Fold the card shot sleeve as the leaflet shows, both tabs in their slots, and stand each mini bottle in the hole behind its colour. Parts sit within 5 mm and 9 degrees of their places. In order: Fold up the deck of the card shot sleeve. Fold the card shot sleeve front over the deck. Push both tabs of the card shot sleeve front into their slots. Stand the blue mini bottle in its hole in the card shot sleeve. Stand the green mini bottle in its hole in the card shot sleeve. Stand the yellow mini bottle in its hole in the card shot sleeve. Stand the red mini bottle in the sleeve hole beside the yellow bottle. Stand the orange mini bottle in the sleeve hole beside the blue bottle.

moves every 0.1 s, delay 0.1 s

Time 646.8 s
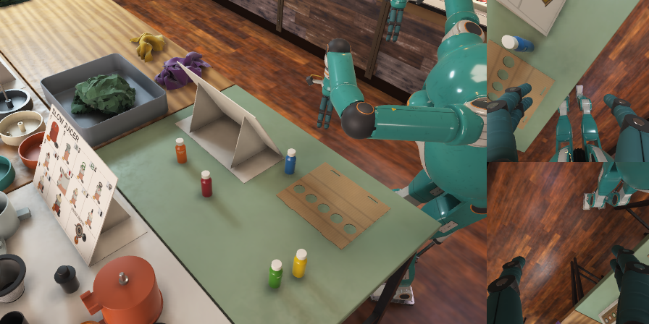C544 R634683625500600499481499402126t500425646i512574647m488574647e696649662 L565717533500600500536500593105t500562646i512440647m488440647e570666458

L480515440499512500500t500494500i500511500m500511500
L479515439499512500500t500494500i500511500m500511500
L479515439499512500500t500493500i500511500m500511500
L479515439499512500500t500493500i500511500m500511500
L479515440499512500500t500492500i500511500m500511500e525498459
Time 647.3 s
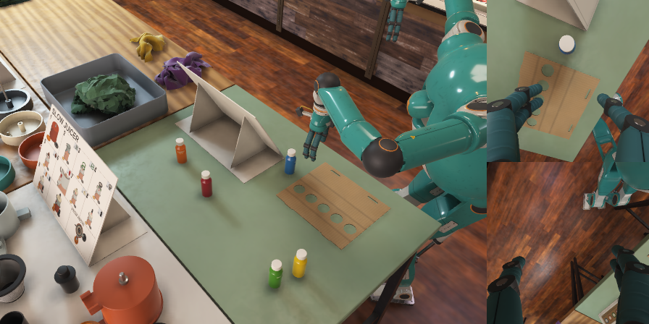C544 R634683625500600499481499402126t500425646i512574647m488574647e696649662 L552727496499600499558501581075t500551646i512458647m488458647e580669429

L480517441500513500500t500491500i500505500m500505500e525497464
L481521444500513500500t500491500i500505500m500505500e523500470
L486533457499512500500t500491500
L491539474499511501500t500501500i500502500m500502500
L496530489499507501500t500495499i500507499m500507499
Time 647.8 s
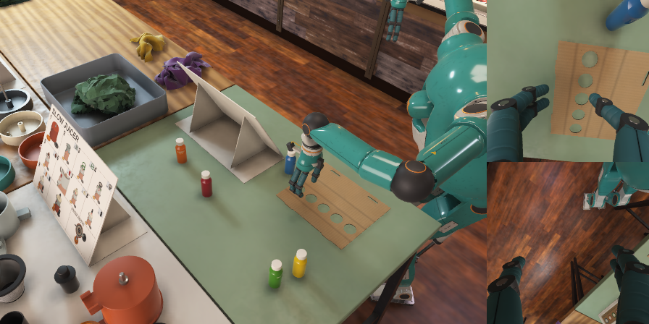C544 R634683625500600499481499402126t500425646i512574647m488574647e695650662 L544743473499600499575501567060t500541646i512464647m488464647e590671416

L499514498i500501500m500501500
L500504501t500492499i500505499m500505499
L500501501t500498500i500498500m500498500
hold
L500500500
Li500498500m500498500
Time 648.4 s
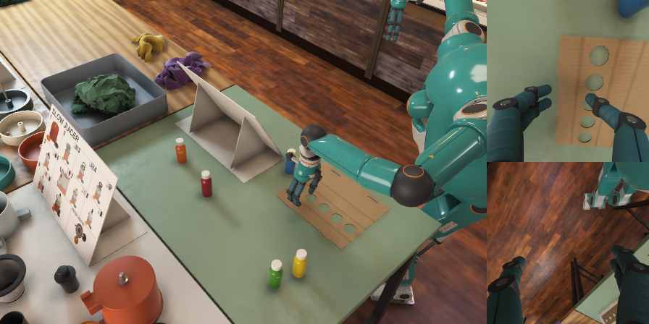C544 R634683625500600499481499402126t500425646i512574647m488574647e695650662 L543745473499600499575502566053t500536645i512465646m488465646e590673416

hold
R500501501
R500502501499501500500
R501502502
R501503503499502499500
R501504503498502499500
R501505503497502499500e501506501
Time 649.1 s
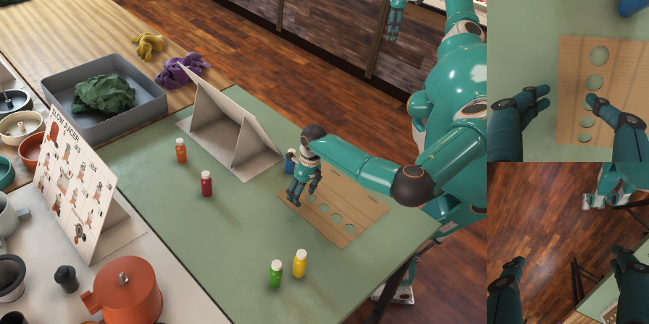C544 R634684626501600498479498402126t500425646i512574647m488574647e697650661 L543745473499600499575502566054t500536645i512465646m488465646e590673416

R502505504497503499500e502509502
R502506505497503499500e504507501
R502508505497503498500e504507501
R502509504496504498500e504508501
R502510504495504498500e506511502
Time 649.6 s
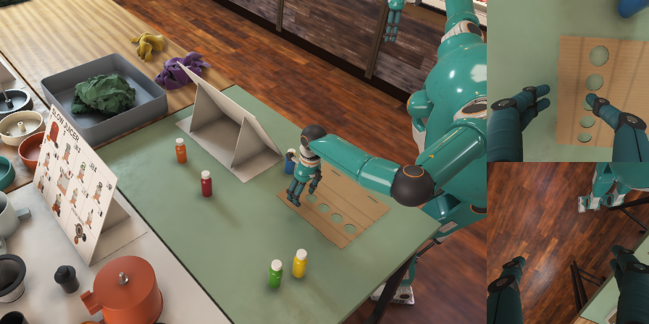C544 R636688628503600491472492404126t500425646i512574647m488574647e699655662 L543745473499600499575502566054t500536645i512465646m488465646e590673416

R501511505495504498500e505511502
R501513505494504498500e504511501
R501514504493504498500e505515502
R501515502493504498500e503516502
R501516502493504497500e502516502
